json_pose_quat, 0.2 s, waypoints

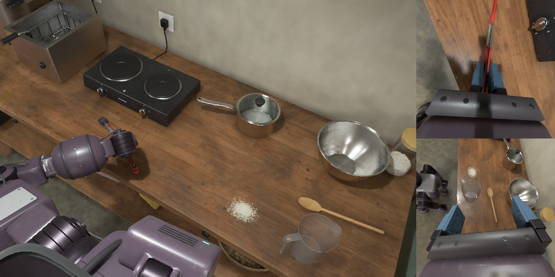R 597 -421 420, 18 81 -56, 93 4 36, 94. L 550 495 91, 36 51 -78, 89 -44 12, 12. Camera 67 -118 1052, 55 30 -78, 52 -86 4
{"right": {"position": [0.597, -0.421, 0.420], "rotation": [0.202, -0.549, -0.693, -0.422], "gripper": 0.094}, "left": {"position": [0.550, 0.495, 0.091], "rotation": [0.122, -0.793, -0.514, -0.305], "gripper": 0.012}}

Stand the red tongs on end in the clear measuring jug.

{"right": {"position": [0.597, -0.421, 0.419]}, "left": {"position": [0.553, 0.461, 0.134], "rotation": [0.038, -0.790, -0.524, -0.318], "gripper": 0.007}}
